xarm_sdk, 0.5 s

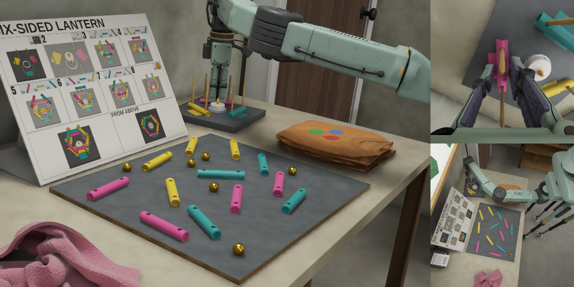R 799 -272 47, 0 0 -100, -40 92 0, 25. Base. Camera 312 1091 415, 31 -89 -33, -93 -36 8
arm.set_servo_cartesian([798.6, -271.9, 47.1, 180.0, 0.0, -156.5])
arm.set_gripper_position(179)
base.move(0.0, 0.0, 0.0)

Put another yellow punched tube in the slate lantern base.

arm.set_servo_cartesian([797.1, -264.3, 135.3, 180.1, 0.1, -155.2])
arm.set_gripper_position(229)
